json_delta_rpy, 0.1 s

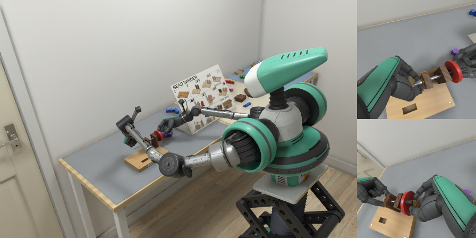R 658 129 879, -7 89 -45, 99 0 -16, 10, tips 15 29 124, 16 64 124, 7 44 73, -9 40 64, -21 39 58. L 657 248 878, -30 -50 -81, -94 0 34, 3, tips 15 -34 124, 16 -58 126, 7 -45 63, -10 -43 55, -22 -42 51. Base. Camera -470 1009 1773, 65 -58 -50, -69 -72 -6

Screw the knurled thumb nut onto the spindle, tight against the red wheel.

{"right": {"position": {"x": -0.6, "y": 0.0, "z": 0.7}, "rotation": {"roll": 0.0, "pitch": -11.6, "yaw": 0.1}, "grip": 0.12, "index": {"index_x": -0.5, "index_y": 1.5, "index_z": 0.6}, "middle": {"middle_x": -0.5, "middle_y": 0.5, "middle_z": 1.6}, "ring": {"ring_x": 0.5, "ring_y": 0.0, "ring_z": 1.6}, "little": {"little_x": -0.1, "little_y": 0.0, "little_z": 1.0}}, "left": {"grip": 0.00}}
